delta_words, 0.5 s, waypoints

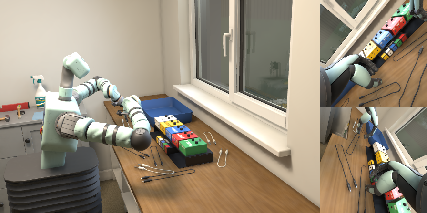R -135 639 1711, 0 100 0, 40 0 92, 19, tips 13 23 105, 20 55 105, 5 55 105. L -208 639 1907, 0 100 0, -95 0 -30, 20, tips 12 -23 105, 20 -55 105, 5 -55 105. Base. Camera 804, -2 29 96, 100 5 0

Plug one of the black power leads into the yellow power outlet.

R left 26 down 97 away 59 cw 27 open 1t500500500i500500500m500500500 L right 1 down 2 away 1 tipaway 0 open 1t500500500i500499500m500500501 B500500500
